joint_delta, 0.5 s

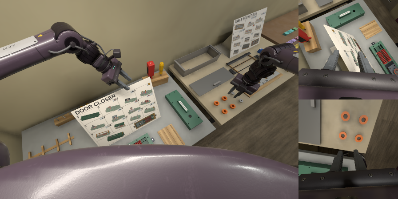R joints 91 63 -115 70 -67 9 -36, 496 -491 179, 0 0 -100, -71 -71 -1, 26. L joints 86 54 -90 103 -61 21 49, 477 103 307, -5 -58 -81, -100 8 0, 46. Torso joints 925. Base. Head 0 60. Camera 123 -1 768, 50 0 -87, 0 -100 0

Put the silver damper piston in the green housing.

R500501500501501500500500 L437483509380630484558500 B500500500 E500500
